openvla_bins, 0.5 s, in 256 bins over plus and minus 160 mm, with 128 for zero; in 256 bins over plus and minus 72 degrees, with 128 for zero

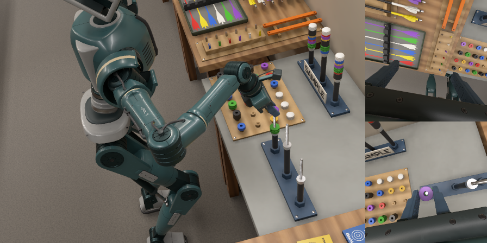R 277 -39 1448, 60 47 65, 21 69 -69, 28. L 163 -622 1772, 16 68 72, 20 69 -70, 110. Base. Camera 2049, -16 -68 -72

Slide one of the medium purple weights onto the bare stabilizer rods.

135 156 158 128 128 128 39 128 128 128 128 128 128 255 128 128 128
